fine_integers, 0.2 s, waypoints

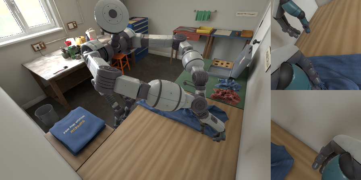R 979 -178 104, 0 0 -100, 100 9 0, 40, tips 21 28 153, 30 88 155, 6 89 155. L 864 0 51, 0 -1 -100, -64 77 0, 0, tips 21 -50 151, 29 -70 153, 6 -70 153. Base. Camera 928 -726 797, -51 59 -63, 79 60 -8
97895,-17811,10359,-21207,-23144,-50,3990,2147,2808,15335,3025,8822,15478,572,8854,15486,86444,48,5115,10591,-29524,82,0,2121,-5021,15084,2934,-7025,15318,568,-6964,15255,0,0,0

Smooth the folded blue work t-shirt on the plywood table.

97920,-17847,10386,-21193,-23160,-56,3988,2177,2869,15334,3022,8828,15475,577,8767,15478,86562,-89,5058,10699,-29489,90,0,2269,-5662,14878,2907,-6514,15125,573,-6873,15213,-48,-3,-1
